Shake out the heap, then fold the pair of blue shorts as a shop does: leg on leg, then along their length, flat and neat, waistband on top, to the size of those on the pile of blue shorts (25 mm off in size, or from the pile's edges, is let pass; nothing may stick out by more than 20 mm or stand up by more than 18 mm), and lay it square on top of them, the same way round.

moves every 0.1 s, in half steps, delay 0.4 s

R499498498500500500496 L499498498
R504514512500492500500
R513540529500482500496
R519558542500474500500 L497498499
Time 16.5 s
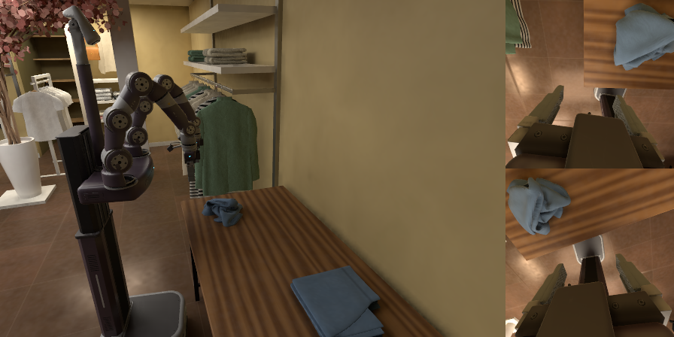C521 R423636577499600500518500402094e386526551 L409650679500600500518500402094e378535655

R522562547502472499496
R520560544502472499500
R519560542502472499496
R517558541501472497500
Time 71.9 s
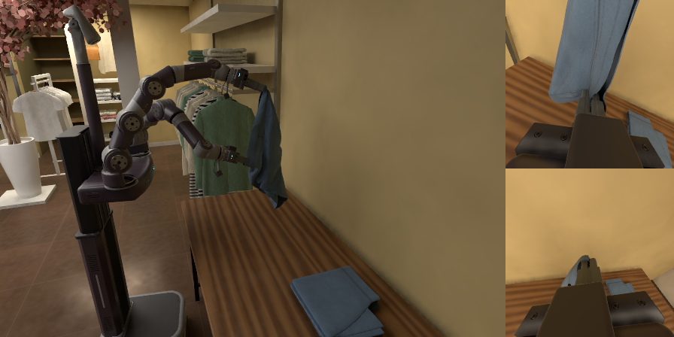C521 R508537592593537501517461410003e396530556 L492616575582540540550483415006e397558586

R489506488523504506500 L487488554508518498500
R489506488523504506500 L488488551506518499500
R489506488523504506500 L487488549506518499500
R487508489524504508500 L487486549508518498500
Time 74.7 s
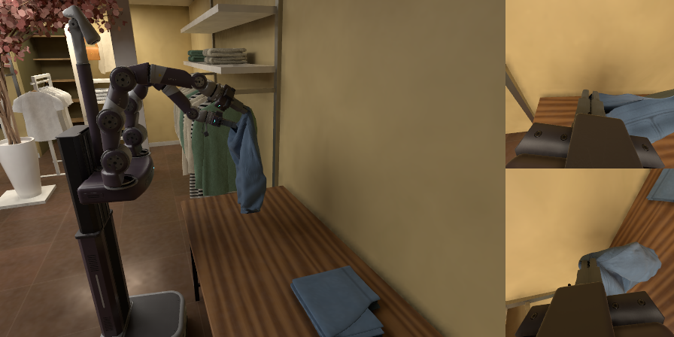C521 R488559573579557524471569434003e376521539 L474588639594533509510500400006e365524629

R485512492515514508500e492500497 L489470501498498513500
R486512494514512506500e492498497 L489470501499498512500
R487508496513510504500 L491474500499500512500
R488506495511508503500 L492480502500500509500
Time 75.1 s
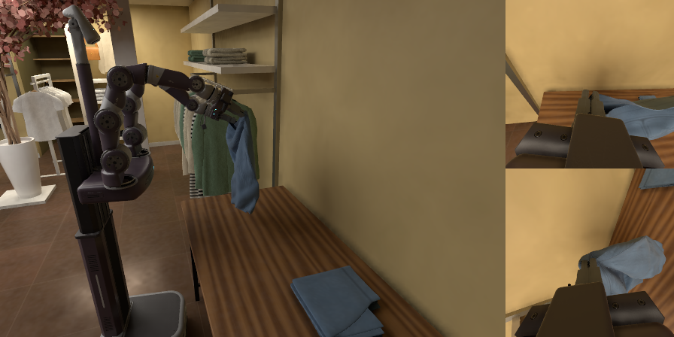C521 R486562571578558523462574444003e375520538 L472583640591542509510500400006e361522629

R491506496509508504500 L492486502499498507500
R492504497509508504500 L492482502499500507500
R489506497512510505500 L491476500499500512500
R488508495514512506500 L488472499498500513500
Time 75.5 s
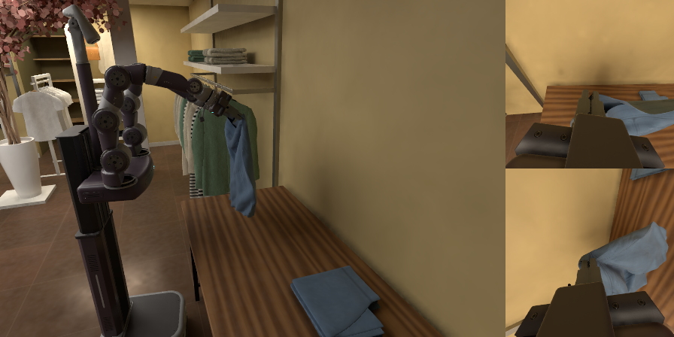C521 R483565570577559523454577455003e373520538 L471577640586550509511500401006e358520628

R488508495515514508500 L487468498498500513500
R490506498513510507500 L488474499499500512500
L493486499
R497500499502502499500
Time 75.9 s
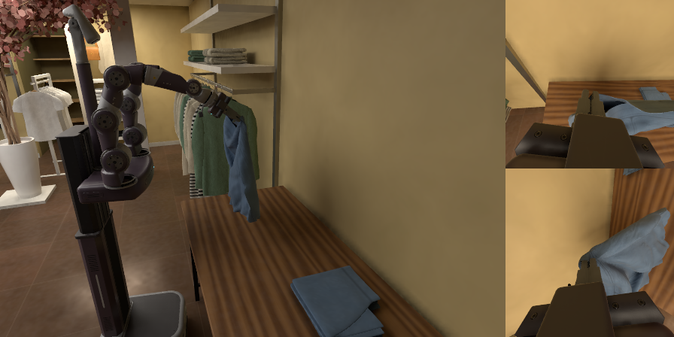C521 R482567570576561522449578464003e372520537 L469574641583556509511500401006e356519628

hold
hold
hold
hold
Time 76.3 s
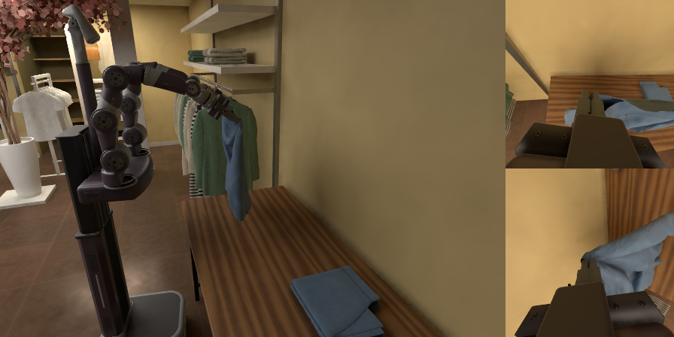C521 R481569569575562522443578474003e372520537 L468569641578562509511500401006e356519628

L497496499
hold
L498496496
hold
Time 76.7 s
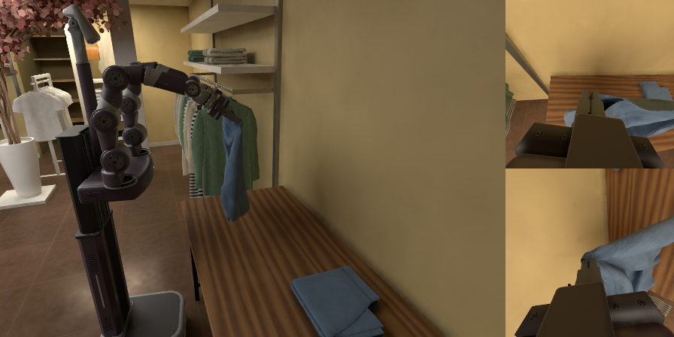C521 R481569569576562522443578474003e372520537 L468569641578562509511500401006e355519628

hold
hold
hold
hold
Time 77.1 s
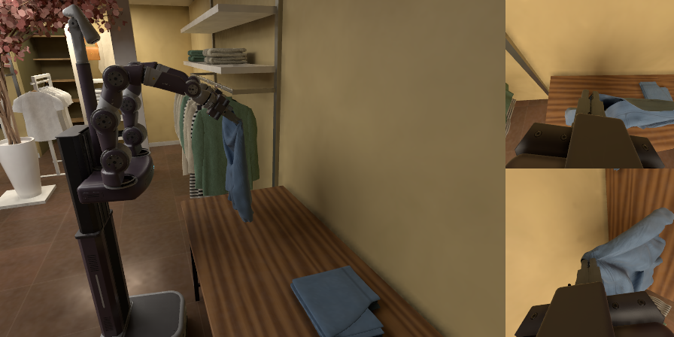C521 R481569569576562522443578474003e372520537 L468569640578562509511500401006e356519628

hold
hold
hold
hold
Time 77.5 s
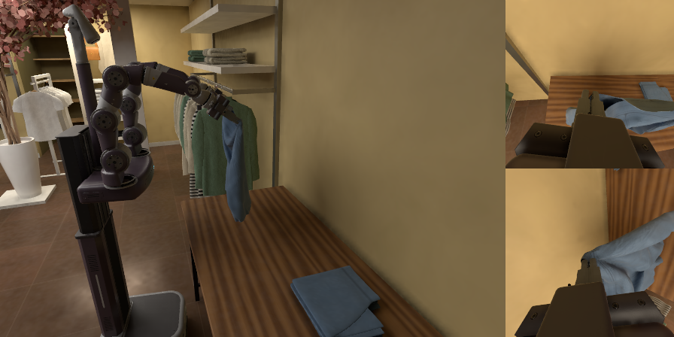C521 R481569569576562522443578474003e372520537 L468569640578562509511500401006e356519628

hold
hold
hold
hold
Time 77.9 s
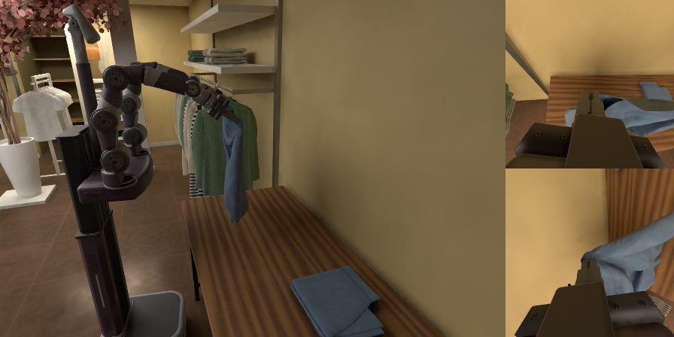C521 R481569569576562522443578474003e372520537 L468569640578562509511500401006e356519628

hold
hold
hold
hold
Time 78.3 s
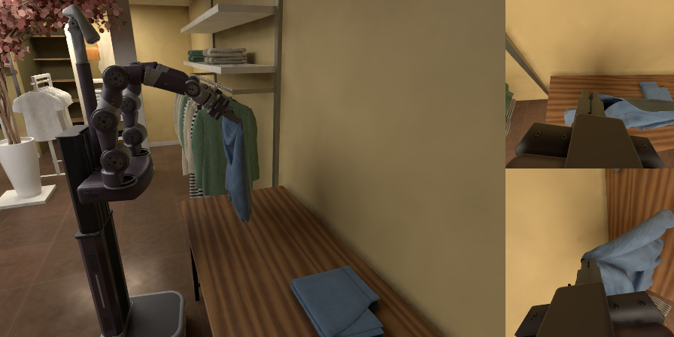C521 R481569569576562522443578474003e372520537 L468569640578562509511500401006e356519628

hold
hold
hold
hold
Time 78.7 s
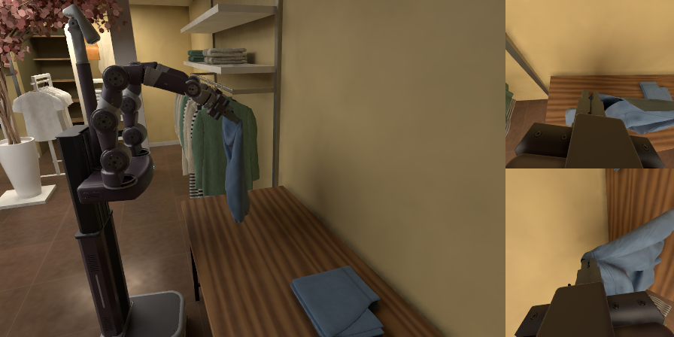C521 R481569569576562522443578474003e372520537 L468569640578562509511500401006e356519628

hold
hold
hold
hold
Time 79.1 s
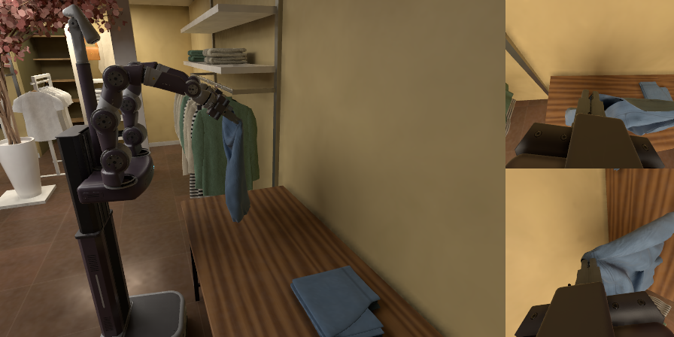C521 R481569569576562522443578474003e372520537 L468569640578562509511500401006e356519628

hold
hold
hold
hold
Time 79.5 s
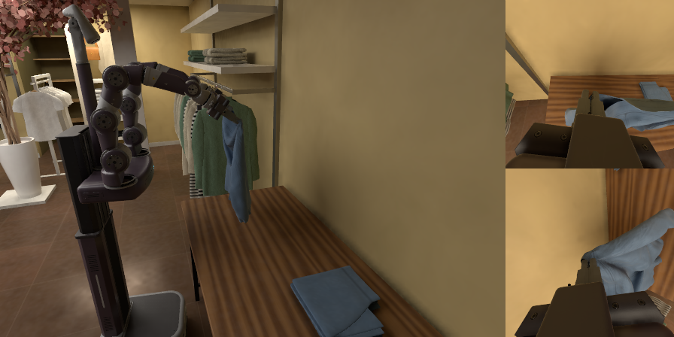C521 R481569569576562522443578474003e372520537 L468569640578562509511500401006e356519628

hold
hold
hold
hold
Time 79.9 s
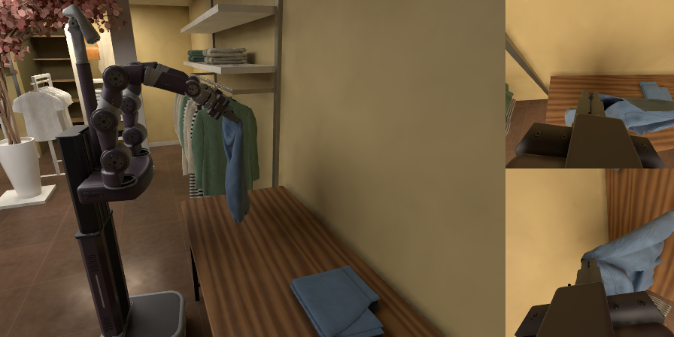C521 R481569569576562522443578474003e372520537 L468569640578562509511500401006e356519628

hold
hold
hold
hold
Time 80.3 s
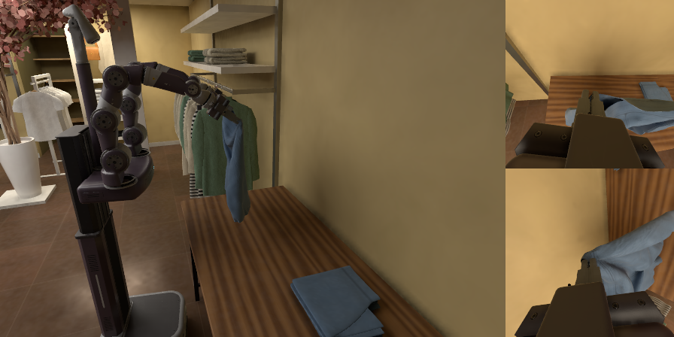C521 R481569569576562522443578474003e372520537 L468569640578562509511500401006e356519628

hold
hold
hold
hold
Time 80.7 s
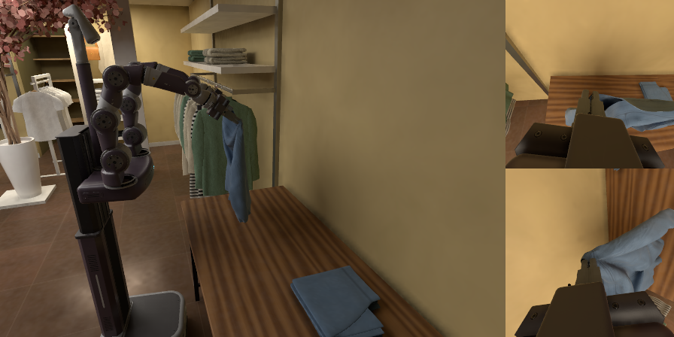C521 R481569569576562522443578474003e372520537 L468569640578562509511500401006e356519628

hold
hold
hold
hold
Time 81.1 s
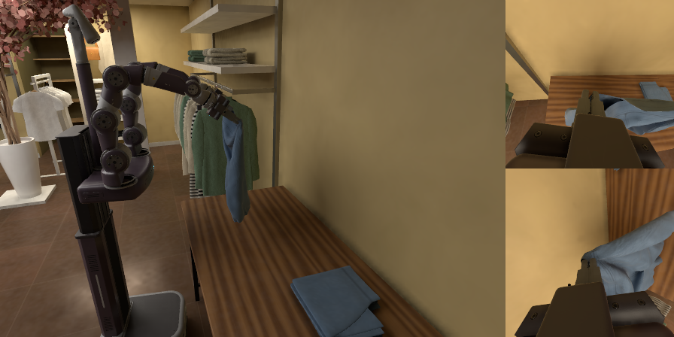C521 R481569569576562522443578474003e372520537 L468569640578562509511500401006e356519628

hold
hold
hold
hold
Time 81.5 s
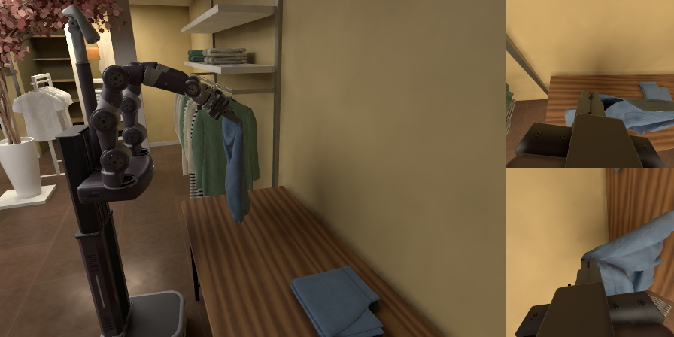C521 R481569569576562522443578474003e372520537 L468569640578562509511500401006e356519628

R498508492501500497500 L511486490512508496500
R502520486503502496500 L526474477522516495500
R505526484502502495500 L534470471527520495500
R505524484502502495500 L534470471529520494500
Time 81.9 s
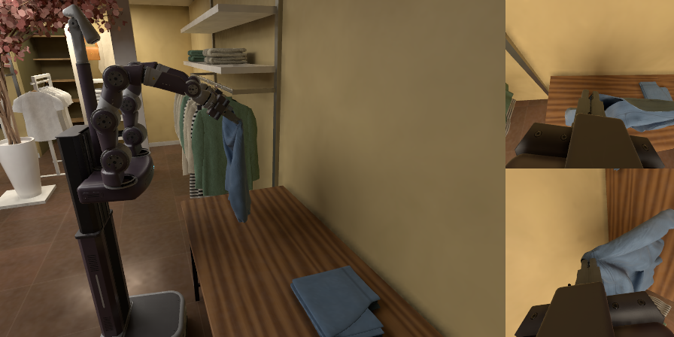C521 R481569569576562522443578474003e372520537 L468569640578562509511500401006e356519628

R503524485502504495500 L533472472528520492500
R502522487502504495500 L530470471526520493500
R503522492502502495500 L528470472526520493500
R504522491503502494500 L530470471528520492500
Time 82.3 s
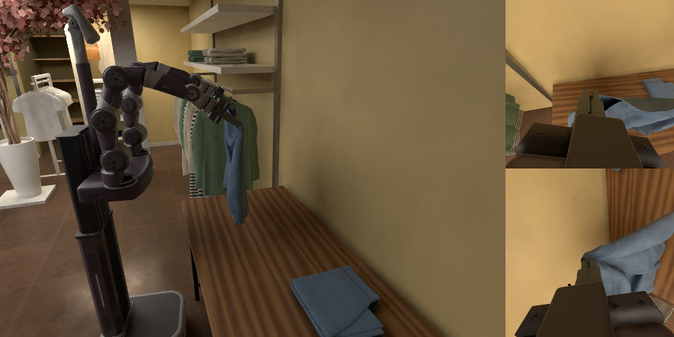C521 R482572567577560522445580475003e372520537 L473565637580559509502512401006e359519628

R504522491503502494500 L530474471528520492500
R503524492501502493500e502526499 L529476469527518495500e512502498
R502524495501502493500e500534500 L527474470526518493500e523504492
R502524495502502495500e500532500 L525476471526518493500e521506493
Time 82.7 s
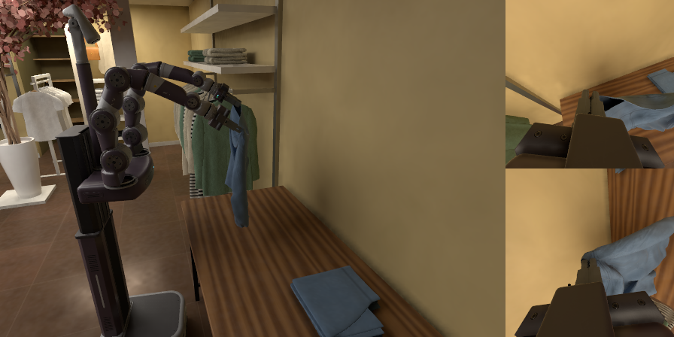C521 R483578565580557521447582477003e374521537 L480559631584554508489532406006e363520626

R502520495500502496500e505516502 L521480476524514494500e520508494
R500514500500500496500e510502502 L516484483521510496500e517506493
R498512505500498496500e511498503 L512486485516506496500e515506494
R498516505e513500502 L513486482516506496500e516506492
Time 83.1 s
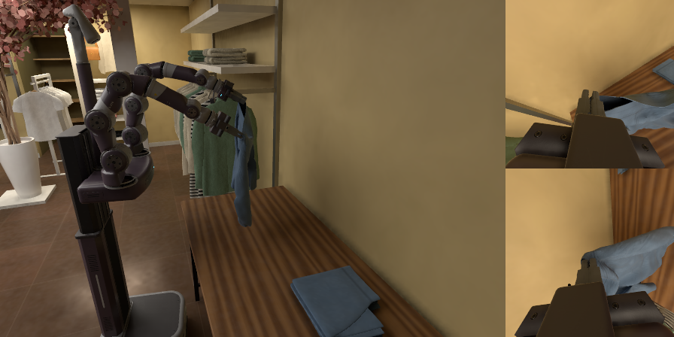C521 R485584563582553520451585479003e375526537 L487554625587549506478550417006e368521625

R500522504500496496500e517502502 L521480476522508495500e523510488
R501528506499496494500e522502504 L528476467529510496500e530514484
R501532506499496494500e526504507 L530476462531512495500e534516482
R503532505499498494500e527506509 L532476461531512495500
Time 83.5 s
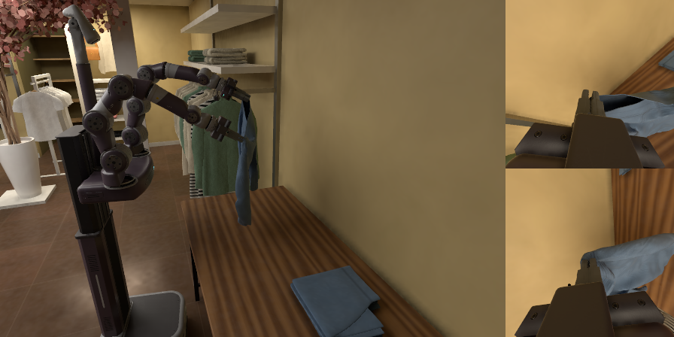C521 R485588563584551519453586479003e376528537 L492551620589546506473563427006e372523623

R502530508498498492500 L530476462531512495500
R499528507498498492500 L526476464533510494500
R499524507499496494500 L524478467533510494500
R498518505499496494500 L523480470530512493500
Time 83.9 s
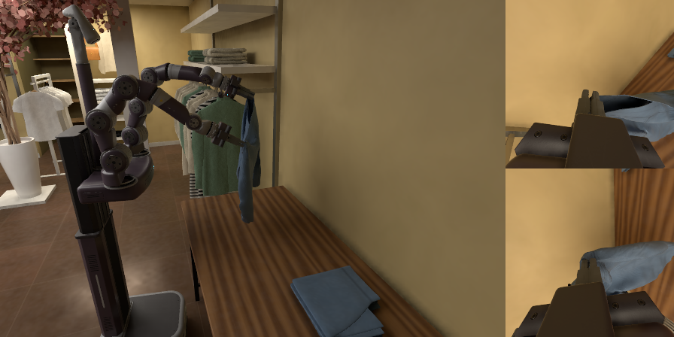C521 R486594564585548521457587477003e380528538 L498548614590542509470576443006e378525620

R498512505498498492500e523500506 L518482475530512493500e514512493
R498508505496496493527 L514484479531512495500e519518488
R497504504488494495500 L509486486531510495500
R494500501481492494519 L504490491529510494500
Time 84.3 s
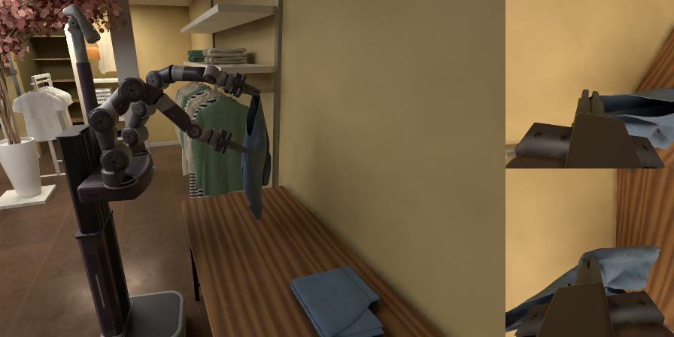C521 R487600565587544522461589475003e384530540 L505543606592537511469588465006e384529616

R486492503474488493500 L500492496518506495500
R473492505469484493507 L496496500
R459490508469484492500e479482499 Le501502497
R451488510469484492507e473478500
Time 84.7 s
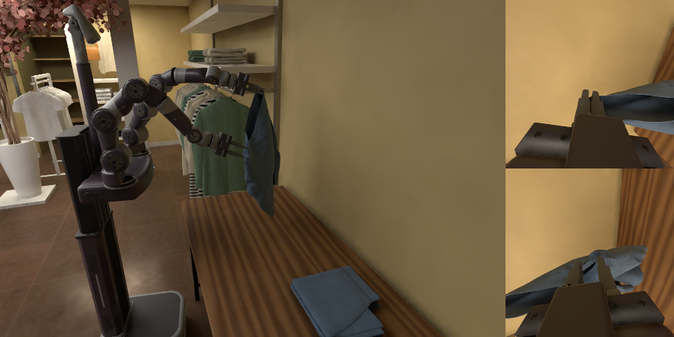C521 R487603566588541523466589471030e387531540 L509541601594532511469594488006e388532614

R448490513469484492500e473478500
R452492516469484492500e476480501 L496498502502502499500e503502501
R457498518467484492500e483486502
R464502521467486492505e489488506 Le501506502
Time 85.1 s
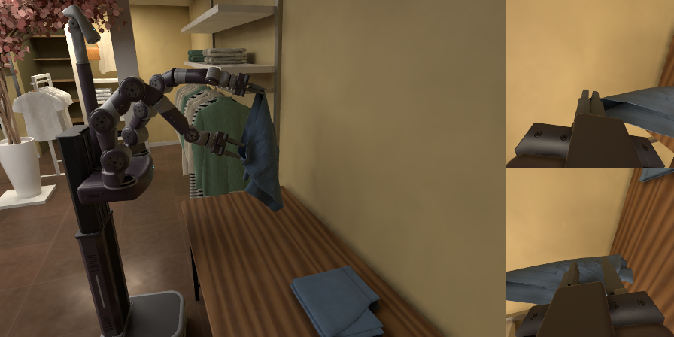C521 R481601567588541523476581447050e382528540 L509540601595529511471596497006e388532613

R465502525466488491500
R467508528466488491500
R467510533467486492500
R468512534467486492505
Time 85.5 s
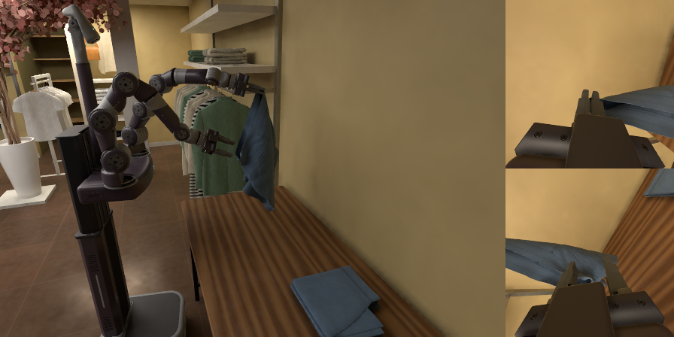C521 R473600569588541524487569429050e378525540 L509540601595529510471596497006e388532614

R470514538467486492500
R474516536471488492500
R485510523482492496500
R493502508
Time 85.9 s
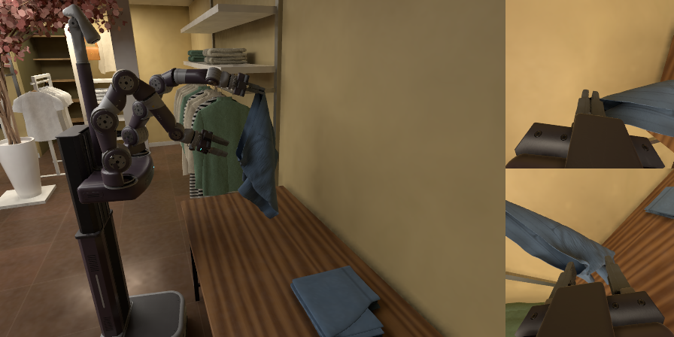C521 R466602575588541522498550413055e376524542 L509540601595529510471596497006e388532614

R498496501499500498500
hold
R496498500
hold
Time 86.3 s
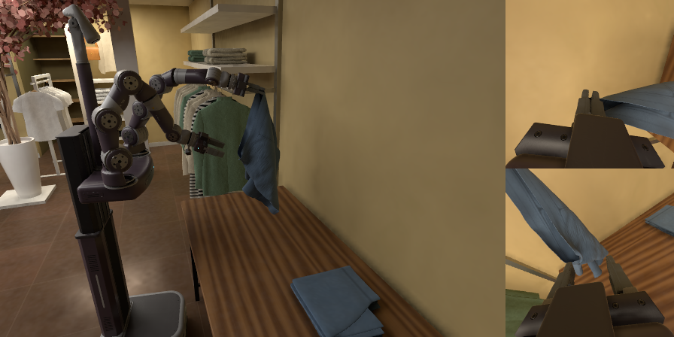C521 R462605581589541521508531405060e377525546 L509540601595529510471596497006e388532614

hold
hold
hold
hold
